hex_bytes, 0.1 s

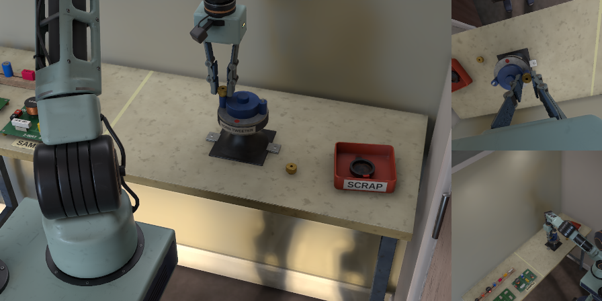R -26 786 1153, 0 100 0, -96 0 27, 23. Base. Camera 944, -2 64 76, 100 2 0

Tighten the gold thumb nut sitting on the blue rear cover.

800800800800800800E77800800800
